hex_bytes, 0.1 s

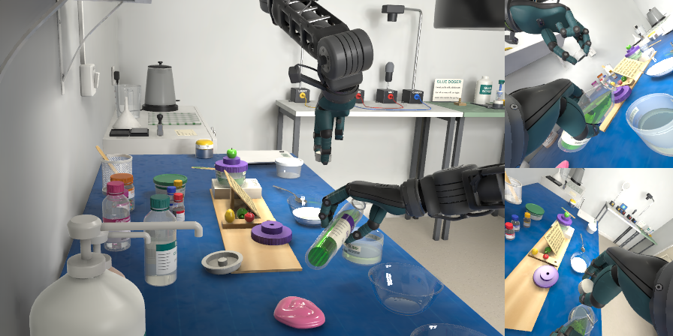R 146 223 982, 0 100 0, 7 0 100, 23, tips 15 23 124, 24 62 125, 6 61 125, -10 43 55. L 172 343 895, -52 84 17, 74 54 -41, 33, tips 17 -23 124, 21 -71 125, 4 -71 125, -12 -70 121. Base. Camera 433, 1 25 97, 100 -3 0

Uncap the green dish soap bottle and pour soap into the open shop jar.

800800800800800800EB18008008008008008008008008008008008007F57ED7F381D7A6836CE4800800800800800800800800800800800800800800800
